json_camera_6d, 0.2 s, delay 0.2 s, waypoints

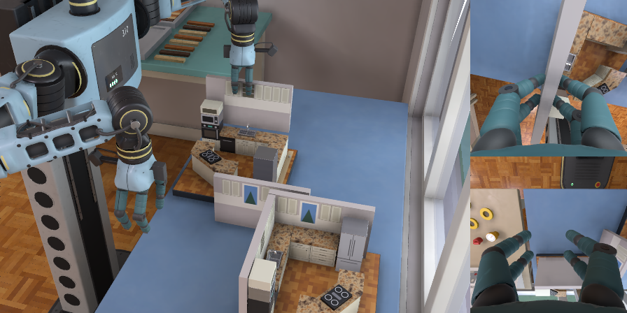R -172 105 992, 0 81 59, 26 -57 78, 50, tips 19 -33 131, 19 33 131, -19 33 131, -19 -33 131. L 19 -187 1441, -1 81 59, -3 59 -81, 10, tips 18 16 130, 19 -11 131, -19 -19 130, -19 7 131. Base. Camera 894, 0 -81 -59
{"right": {"position": [-0.172, 0.105, 0.992], "rotation": [-0.964, -0.153, 0.216, 0.265, -0.569, 0.779], "gripper": 0.050, "thumb": [0.019, -0.033, 0.131], "index": [0.019, 0.033, 0.131], "middle": [-0.019, 0.033, 0.131], "ring": [-0.019, -0.033, 0.131]}, "left": {"position": [0.019, -0.187, 1.441], "rotation": [0.999, 0.025, -0.024, -0.034, 0.586, -0.810], "gripper": 0.010, "thumb": [0.018, 0.016, 0.130], "index": [0.019, -0.011, 0.131], "middle": [-0.019, -0.019, 0.130], "ring": [-0.019, 0.007, 0.131]}, "base": [0.000, 0.000, 0.000]}

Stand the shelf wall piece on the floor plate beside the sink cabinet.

{"right": {"position": [-0.172, 0.105, 0.992], "rotation": [-0.964, -0.147, 0.222, 0.266, -0.574, 0.775], "gripper": 0.051, "thumb": [0.019, -0.033, 0.131], "index": [0.019, 0.033, 0.131], "middle": [-0.019, 0.033, 0.131], "ring": [-0.019, -0.033, 0.131]}, "left": {"position": [0.016, -0.152, 1.468], "rotation": [0.999, 0.024, -0.027, -0.036, 0.583, -0.811], "gripper": 0.000, "thumb": [0.018, -0.005, 0.121], "index": [0.019, 0.022, 0.108], "middle": [-0.019, 0.013, 0.113], "ring": [-0.019, -0.023, 0.109]}, "base": [0.000, 0.000, 0.000]}
